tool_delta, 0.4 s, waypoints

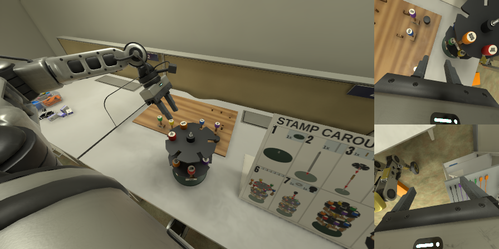R 496 199 -365, 0 100 0, 85 0 -52, 110. L -57 296 365, 45 88 -17, -34 -1 -94, 40. Base. Head 31 45. Camera 482, 0 70 71, 100 0 0

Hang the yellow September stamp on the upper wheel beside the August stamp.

L416443542511500482500 B500500500 E499500
